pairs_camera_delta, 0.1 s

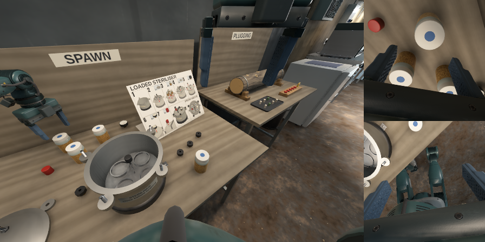R 101 -78 220, 0 80 61, 100 -3 4, 110. L -530 36 511, 2 80 60, 18 -59 79, 80. Base. Camera 474, 0 -80 -61

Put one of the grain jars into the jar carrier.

R: position x=+0 y=+0 z=+0 | L: position x=-18 y=+0 z=+11 rotation rx=+0.7 ry=+0.6 rz=+1.2 | base forward=+0 left=+0 turn_left=+0.0
